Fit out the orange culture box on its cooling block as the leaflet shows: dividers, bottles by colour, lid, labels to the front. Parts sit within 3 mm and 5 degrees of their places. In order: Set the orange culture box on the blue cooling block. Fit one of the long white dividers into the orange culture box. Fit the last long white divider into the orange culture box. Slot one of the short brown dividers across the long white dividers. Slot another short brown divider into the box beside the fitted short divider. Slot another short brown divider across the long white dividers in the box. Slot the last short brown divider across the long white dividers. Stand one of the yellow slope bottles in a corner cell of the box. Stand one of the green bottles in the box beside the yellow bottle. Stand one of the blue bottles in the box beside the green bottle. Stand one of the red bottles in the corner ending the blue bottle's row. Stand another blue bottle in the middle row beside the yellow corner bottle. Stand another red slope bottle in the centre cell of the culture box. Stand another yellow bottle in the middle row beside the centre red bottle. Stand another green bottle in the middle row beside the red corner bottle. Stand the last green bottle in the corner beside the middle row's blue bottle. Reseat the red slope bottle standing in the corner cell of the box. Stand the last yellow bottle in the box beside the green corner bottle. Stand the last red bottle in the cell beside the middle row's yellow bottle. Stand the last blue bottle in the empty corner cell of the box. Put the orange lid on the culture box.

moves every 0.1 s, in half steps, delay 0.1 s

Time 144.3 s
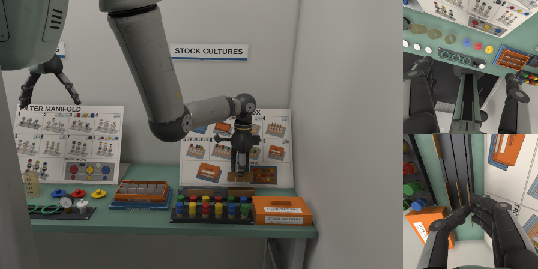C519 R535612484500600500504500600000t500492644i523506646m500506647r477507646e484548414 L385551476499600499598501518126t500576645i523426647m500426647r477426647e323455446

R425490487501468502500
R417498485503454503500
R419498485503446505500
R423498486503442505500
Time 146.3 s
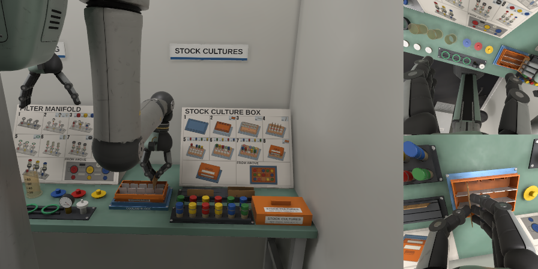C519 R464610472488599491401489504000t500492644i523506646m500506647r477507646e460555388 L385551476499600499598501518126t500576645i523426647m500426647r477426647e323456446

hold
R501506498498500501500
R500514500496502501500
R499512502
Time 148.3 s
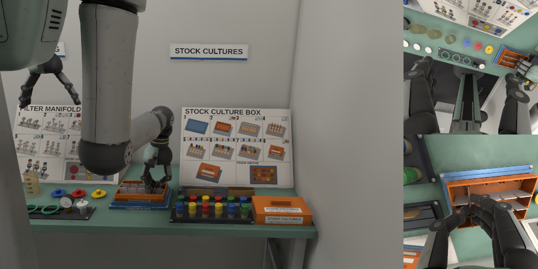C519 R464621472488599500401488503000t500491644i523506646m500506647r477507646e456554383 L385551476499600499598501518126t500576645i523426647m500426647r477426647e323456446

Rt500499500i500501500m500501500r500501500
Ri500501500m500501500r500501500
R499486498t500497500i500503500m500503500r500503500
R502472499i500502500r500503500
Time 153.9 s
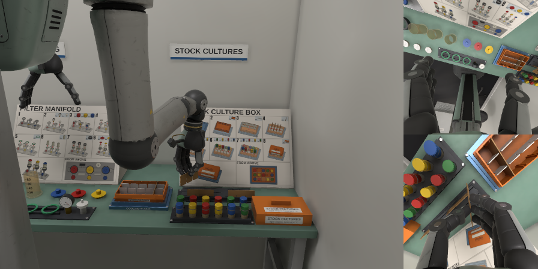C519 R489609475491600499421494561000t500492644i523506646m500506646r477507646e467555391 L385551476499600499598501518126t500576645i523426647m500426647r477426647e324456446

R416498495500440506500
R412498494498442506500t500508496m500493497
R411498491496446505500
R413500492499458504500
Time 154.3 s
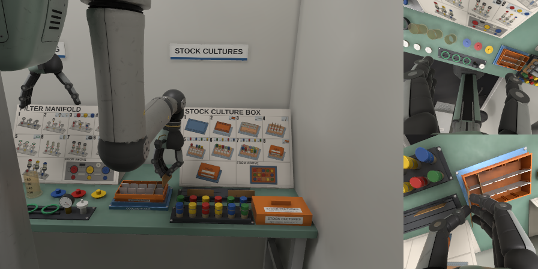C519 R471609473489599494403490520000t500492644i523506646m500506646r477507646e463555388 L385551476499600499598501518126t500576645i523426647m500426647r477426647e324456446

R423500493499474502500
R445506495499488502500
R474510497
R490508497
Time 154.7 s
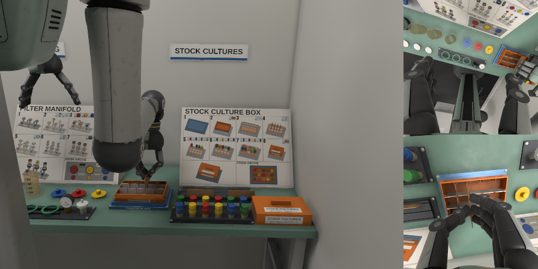C519 R456610472489599491401489503000t500492644i523506646m500506646r477507646e461555387 L385551476499600499598501518126t500576645i523426647m500426647r477426647e323456446

hold
hold
hold
hold
hold
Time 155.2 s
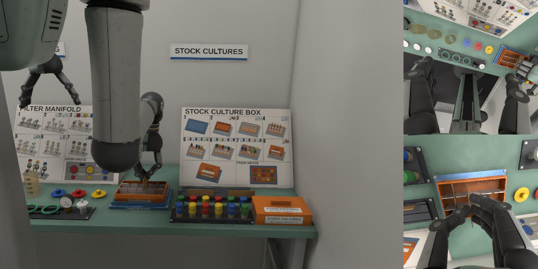C519 R456610472488599491401489504000t500492644i523506646m500506646r477507646e460555387 L385551476499600499598501518126t500576645i523426647m500426647r477426647e323456446

R502498501
hold
R501500498
hold
hold
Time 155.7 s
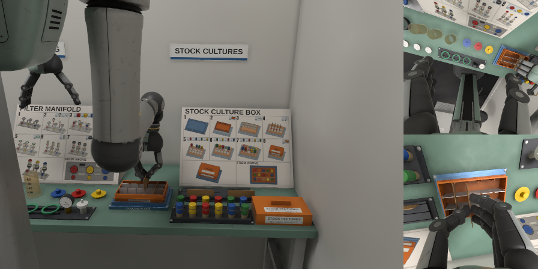C519 R456611472488599491401489504000t500492644i523506646m500506646r477507646e460555387 L385551476499600499598501518126t500576645i523426647m500426647r477426647e323456446

R499496496499502502500
R500496494499506502500
R501506498496504501500
R500514500
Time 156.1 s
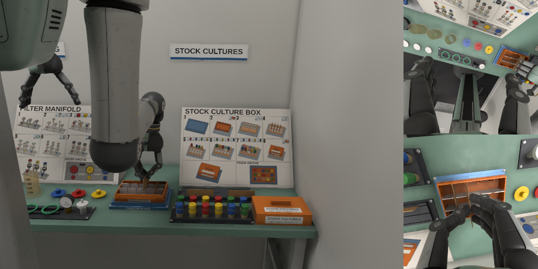C519 R456611472487599491401488507000t500492644i523506646m500506646r477507646e459555387 L385551476499600499598501518126t500576645i523426647m500426647r477426647e323456446

R499512502498500499500
R499508502502500501500
R501508498508500500500
R498510491513500499500i500496498m500492496r500497499
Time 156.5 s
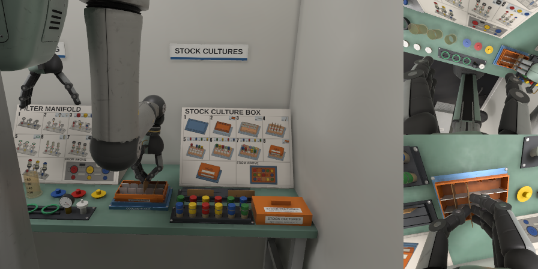C519 R456613473487599490401488506000t500492644i523506646m500506646r477507646e459555388 L385551476499600499598501518126t500576645i523426647m500426647r477426647e323456446

R499516489515500498500
R500522492513500499500
R500528492508500500500
R499526496
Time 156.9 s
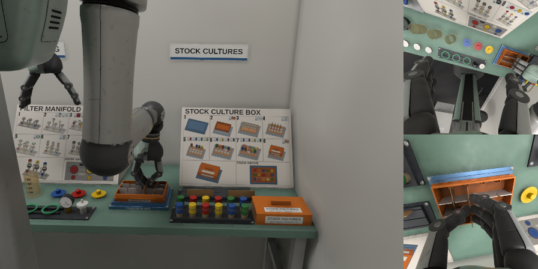C519 R456618471487599499401487505000t500491644i523506646m500506646r477507646e456554382 L385551476499600500598501518126t500576645i523426647m500426647r477426647e323456446

R501516498
hold
hold
hold
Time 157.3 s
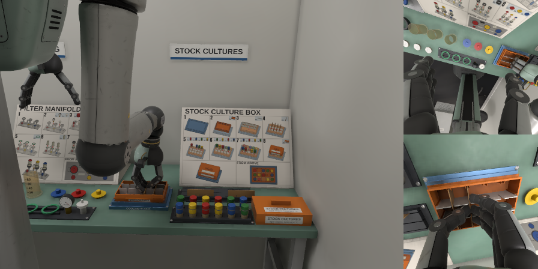C519 R456621471487599500401487505000t500492644i523506646m500506646r477507646e455554381 L385551476499600499598501518126t500576645i523426647m500426647r477426647e323456446

R499498498500498500500t500506497i500498499m500494497r500497499
R499498498500496500500t500502499i500499500m500498499r500499500
Rt500499500i500501500m500501500r500501500
hold
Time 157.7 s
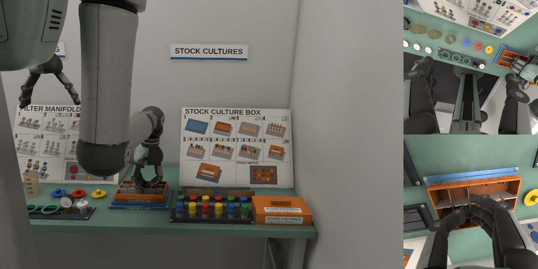C519 R456621471487599500401487504000t500491644i523506646m500506646r477507646e455554381 L385551476499600499598501518126t500576645i523426647m500426647r477426647e323456446

Rt500499500i500501500m500501500r500502500
R501498498t500499500i500501500m500501500r500502500
R501484498t500498500i500502500m500502500r500504500
R501470498
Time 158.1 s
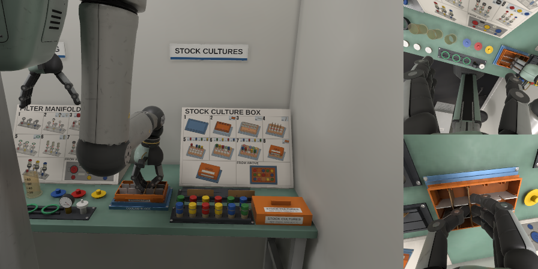C519 R456620471487599500401487504001t500489644i523508646m500508646r477508646e455554381 L385551476499600499598501518126t500576645i523426647m500426647r477426647e323456446

R513466498r500503500
R530468498500504500500i500502500m500502500
R559480498499518498500t500499500i500502500m500502500
R584492499499532498500i500502500m500502500
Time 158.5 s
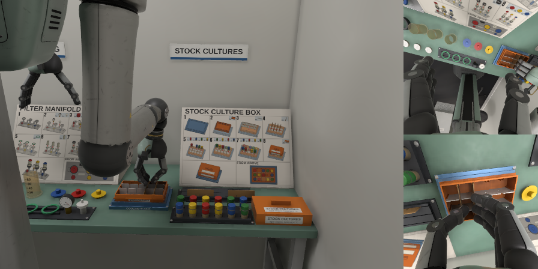C519 R461614471488599500401488506004t500488644i523509646m500510646r477512646e456554381 L385551476499600500598501518126t500576645i523426647m500426647r477426647e323456446

R594498498499546496500r500500501
R588498498499556496500t500499501i500501501
R588498498499560496500m500501500
R586498497497562495500i500501500
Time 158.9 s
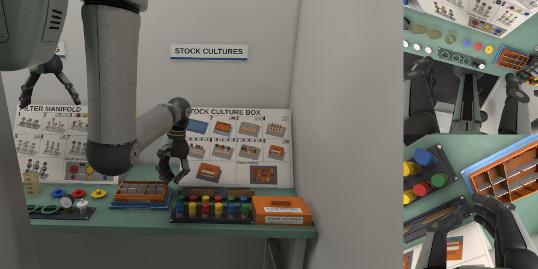C519 R481613471491600503410490542006t500487645i523511647m500511646r477512647e459555383 L385551476499600499598501518126t500576645i523426647m500426647r477426647e323456446

R586498497497562495500
R587498500497560495500
R587498500497560495500
R586498497497562495500
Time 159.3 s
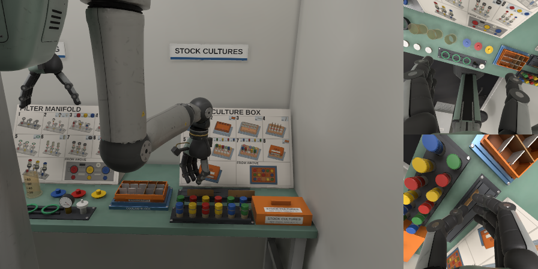C519 R500614471495600504438494578007t500487645i523512646m500512646r477512647e464555388 L385551476499600500598501518126t500576645i523426647m500426647r477426647e323456446

R586498497497562497500e547496538
R585498499495560496500e549494545
R592498499494558498500e547490547
R592500497496552499500e545488548
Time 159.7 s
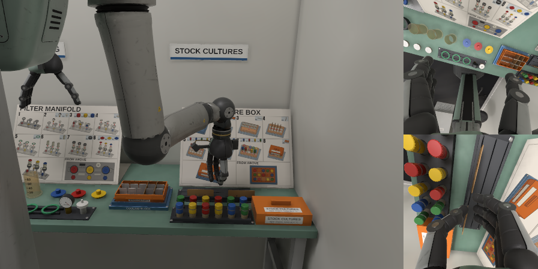C519 R519614472499600501479498598008t500487645i523512646m500512646r477512647e473554395 L385551476499600500598501518126t500576645i523426647m500426647r477426647e323456446

R578504497498536499500e533488545
R557510497499518498500
R532522499
R511534497
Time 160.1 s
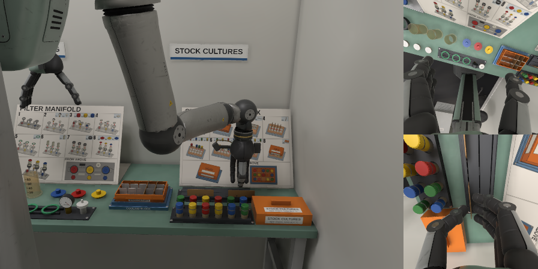C519 R535616471499600500503500600008t500487645i523512646m500512646r477512647e480552404 L385551476499600499598501518126t500576645i523426647m500426647r477426647e323455446

R501534498
R496528499500500500500
R496516499
hold
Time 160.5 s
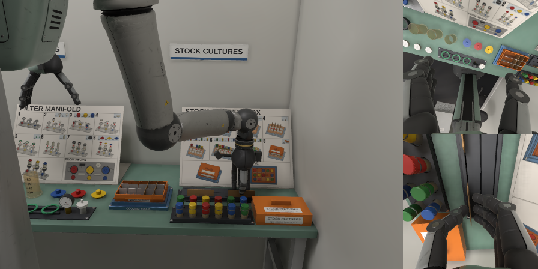C519 R535623472499600499502501600008t500487645i523512646m500512646r477512647e478551408 L385551476499600499598501518126t500576645i523426647m500426647r477426647e323455446

hold
hold
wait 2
R501498498500502500500t500504500i500497501m500497501r500496500
Rt500506500i500496501m500496501r500495500
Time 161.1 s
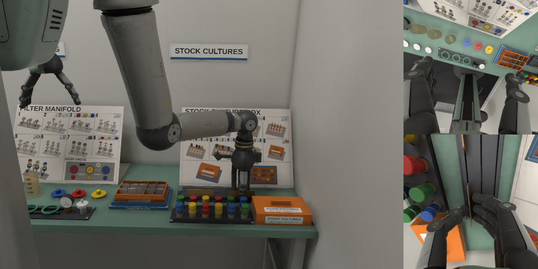C519 R535624472499600500502500600007t500487645i523512646m500512646r477512647e477551408 L385551476499600499598501518126t500576645i523426647m500426647r477426647e323456446

R499496498500502500500i500495500m500495500r500495500
R499494498t500506500i500494500m500494500r500494500
R499482498t500504498i500498499m500498499r500498499
R499466498t500507496i500497498m500497498r500496498
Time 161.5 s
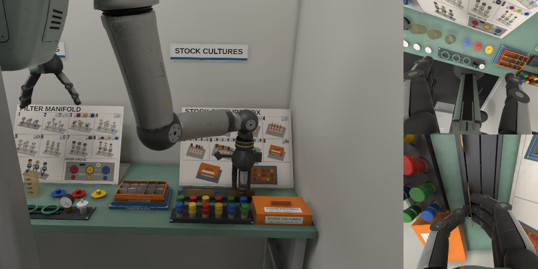C519 R535623471499600499504501600000t500491646i523507647m500507647r477507648e478551408 L385551476499600499598501518126t500576645i523426647m500426647r477426647e323456446

R499450498t500511494i500495497m500495497r500495497
R496440499
R485444500i500494498m500494498r500494498
R469456499502496501500
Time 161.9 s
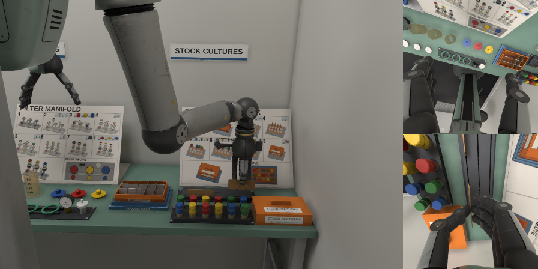C519 R535612472500600500504500600000t500492645i523507646m500507646r477507647e481552404 L385551476499600499598501518126t500576645i523426647m500426647r477426647e323455446

R438476497502484501500
R411492498501470502500
R399498498503456503500
R402498499503444505500
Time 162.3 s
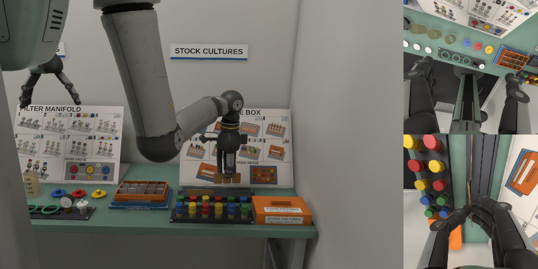C519 R520608472499600501488499599000t500492645i523507646m500507647r477507647e479553397 L385551476499600499598501518126t500576645i523426647m500426647r477426647e323456446

R404500500503438505500
R406500500503438505500e468504481
R407498498502438507500e472502482
R407498498502438507500e473502486
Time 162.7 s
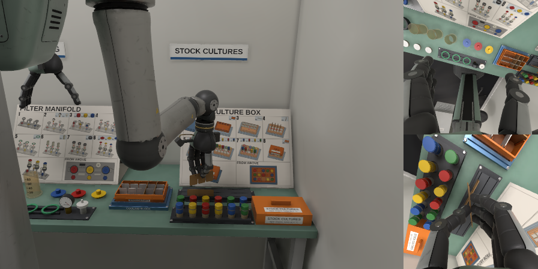C519 R500608472495600501445496584000t500492645i523507646m500507647r477507647e471555390 L385551476499600499598501518126t500576645i523426647m500426647r477426647e324456446

R405498498500438506500
R404498500500438508500
R406498500500438508500
R404500500498438506500
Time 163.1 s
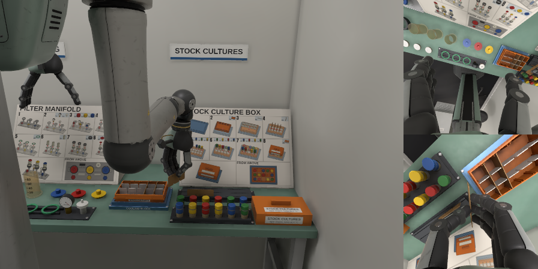C519 R479608472490599498413492549000t500492645i523507646m500507647r477507647e466555386 L385551476499600499598501518126t500576645i523426647m500426647r477426647e324456446

R401500499498440506500
R398498500498446506500
R408498501499464504500
R425500500499480502500
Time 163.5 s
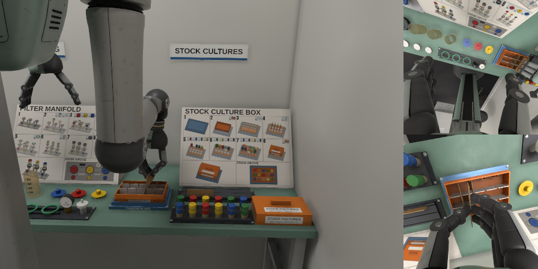C519 R457608472488599492401489509000t500492645i523507646m500507647r477507647e462555387 L385551476499600499598501518126t500576645i523426647m500426647r477426647e324456446

R452508499499492502500
R478514498
R495510496
hold
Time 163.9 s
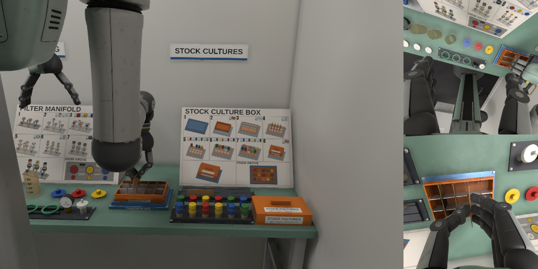C519 R449610472488599491401488503000t500492645i523507646m500507647r477507647e460555388 L385551476499600499598501518126t500576645i523426647m500426647r477426647e323456446

R501500498
hold
hold
R501496498501500498500
R501498498
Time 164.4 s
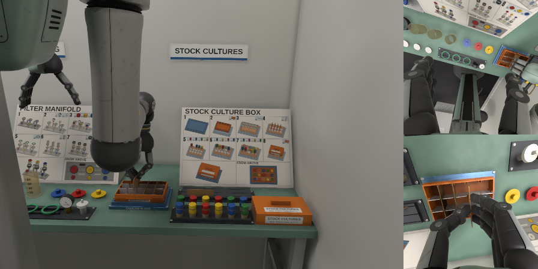C519 R449611472488599491401488504000t500492645i523507646m500507647r477507647e460555387 L385551476499600499598501518126t500576645i523426647m500426647r477426647e323456446

R502506501497498497500
R499514502494498498500
R499512502498500499500
R499508502502500501500
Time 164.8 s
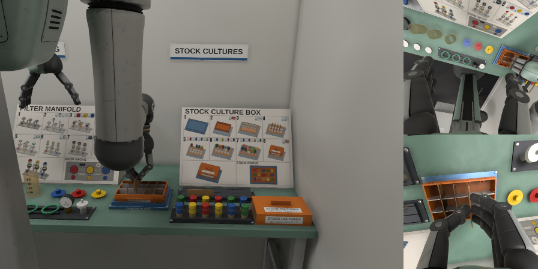C519 R449613473490599488401490503000t500492645i523507646m500507647r477507647e461555389 L385551476499600499598501518126t500576645i523426647m500426647r477426647e323456446

R501508498508500500500
R500510494515500500500
R499516489515500498500
R501522490513500499500
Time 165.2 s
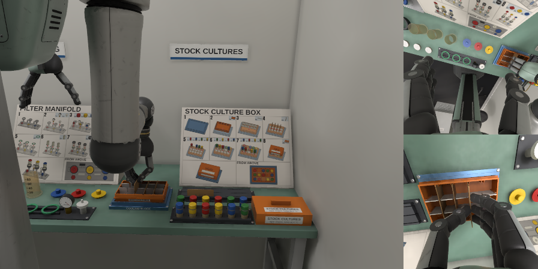C519 R449615472490599495401490503000t500492645i523507646m500507647r477507647e460555386 L385551476499600499598501518126t500576645i523426647m500426647r477426647e323456446

R500526494508500500500
R499526496
R499516498
Rm500495498r500494497
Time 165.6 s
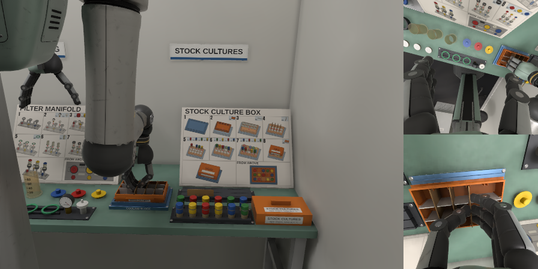C519 R449620472490599500401490502000t500492645i523507646m500507647r477507647e458554382 L385551476499600499598501518126t500576645i523426647m500426647r477426647e323456446

hold
hold
hold
R501498498500498500500t500505498i500497499m500497499r500497499
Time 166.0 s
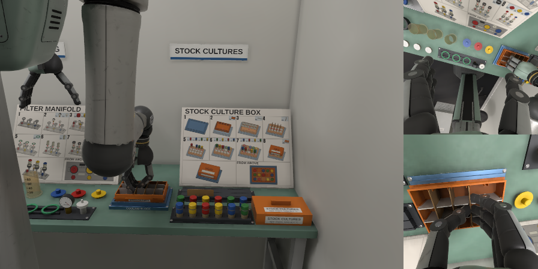C519 R449621472490599500401490502000t500492645i523507646m500507647r477506646e458554382 L385551476499600499598501518126t500576645i523426647m500426647r477426647e323456446

Rt500499500i500499500m500499500r500500501
R501498498500498500500i500501500m500501500r500501500
hold
Rt500500499i500501500m500502500r500502500
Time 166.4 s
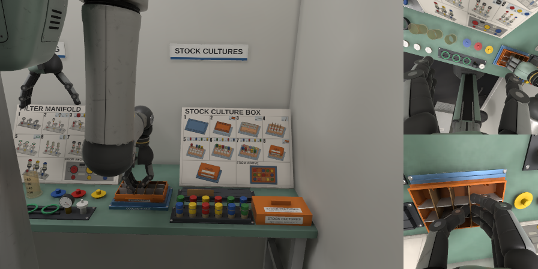C519 R449621472490599500401490501000t500490645i523508647m500507647r477507647e458554382 L385551476499600499598501518126t500576645i523426647m500426647r477426647e323456446

R501496498t500499500i500502500r500502500
R501484498t500496500i500504500m500504500r500505500
R502470499
R517468499500504500500t500497500
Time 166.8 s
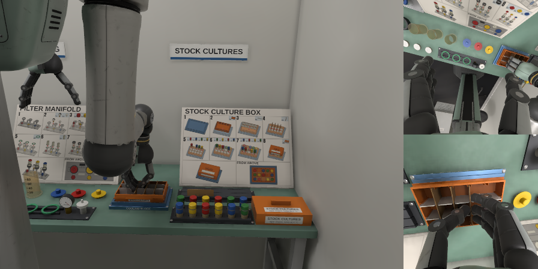C519 R449619472490599500401490501004t500489645i523510647m500510647r477510647e458554382 L385551476499600499598501518126t500576645i523426647m500426647r477426647e323456446

R536474498500512500500i500501500r500501500
R552484498501530498500
R563494499499548496500
R565498500499558496500
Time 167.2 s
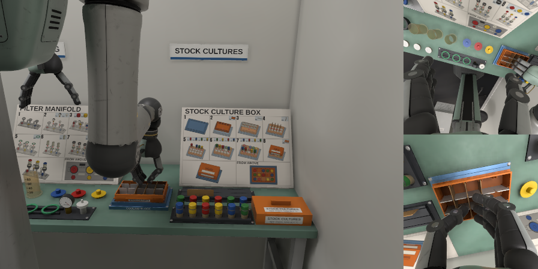C519 R458614472491600501402491517008t500487645i523512647m500512647r477512647e460555381 L385551476499600499598501518126t500576645i523426647m500426647r477426647e323456446

R561498499499562496500
R559498498499564496500
R556498499499564496500
R556498499497564497500
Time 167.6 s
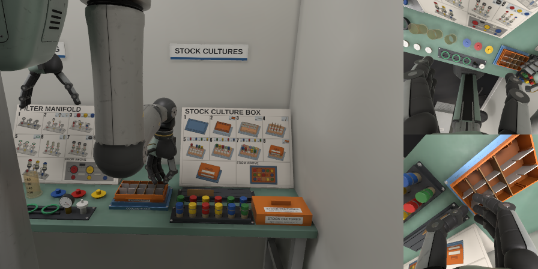C519 R471614472495600503420494559008t500487645i523512647m500512647r477512647e463555381 L385551476499600499598501518126t500576645i523426647m500426647r477426647e323456446

R556498499497562497500
R556498499497562497500e528500525
R555500497497562497500e528500527
R556498499497562497500
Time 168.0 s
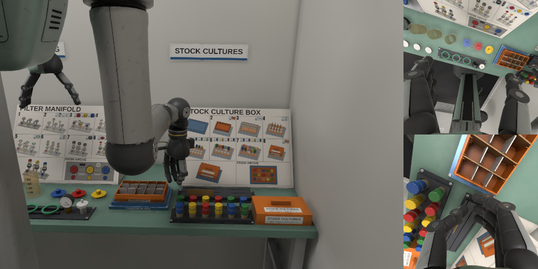C519 R484614472498600502456497590008t500487645i523512647m500512647r477512647e468555385 L385551476499600499598501518126t500576645i523426647m500426647r477426647e323456446

R558498500496560499500
R561500499498550499500
R559506498498538499500
R540522497498522499500
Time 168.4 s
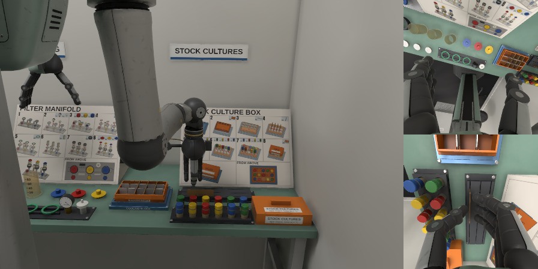C519 R497615472499600501496499600008t500487645i523512647m500512647r477512647e472555390 L385551476499600499598501518126t500576645i523426647m500426647r477426647e323456446

R519534499
R505536497
R499528498
R499514498
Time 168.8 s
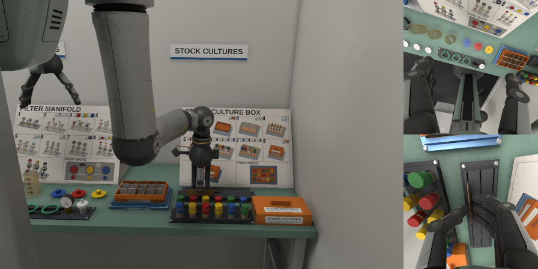C519 R501622472499600500503500600008t500487645i523512647m500512647r477512647e468554394 L385551476499600499598501518126t500576645i523426647m500426647r477426647e323456446

R499504498
hold
hold
R498498499500502500500t500504500i500496500m500496500r500496500
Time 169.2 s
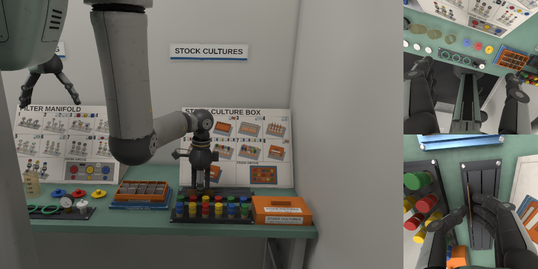C519 R501623472499600500502500600008t500487645i523512647m500512647r477512647e466554395 L385551476499600499598501518126t500576645i523426647m500426647r477426647e323455446

R498498499500504500500t500505500i500494500m500494500r500495500
Rt500505500r500495500
R501494498t500505500i500494500m500494500r500494500
R499482498t500502499i500499499m500499499r500499499
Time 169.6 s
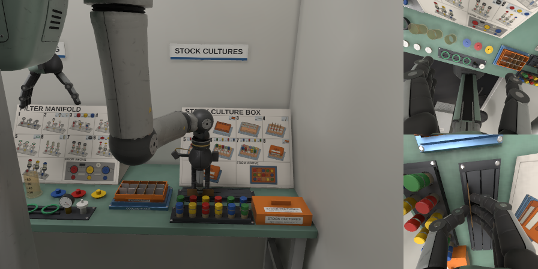C519 R501623472499600500504500600000t500490645i523507647m500507647r477508647e466554395 L385551476499600499598501518126t500576645i523426647m500426647r477426647e323455446

R499466498t500506497i500497498m500497498r500497498
R499448498t500510494i500496497m500496497r500496497
R497438497t500510495
R482448497500496500500i500495498m500494498r500495498
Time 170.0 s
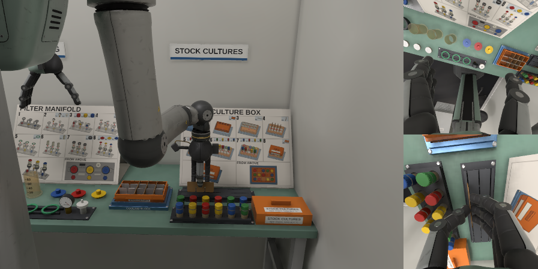C519 R501615473500600500504500600000t500492644i523506646m500507646r477507646e472554393 L385551476499600499598501518126t500576645i523426647m500426647r477426647e323455446

R463466498500490500500t500509496
R440482498501472502500
R428492498503454503500
R426498498503442505500e474504488
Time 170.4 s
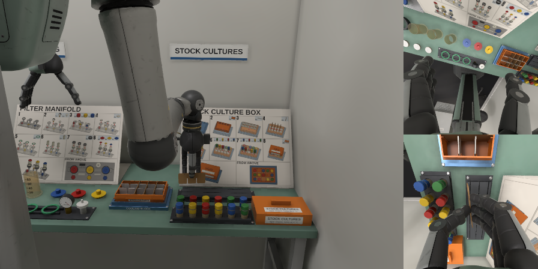C519 R491609472499600501489499599000t500492644i523506646m500506646r477507646e477554388 L385551476499600499598501518126t500576645i523426647m500426647r477426647e323456446

R432498499503438505500e473502494
R434498500502436507500e470502496
R434498498502436507500e470502496
R436500498502438507500e473502499
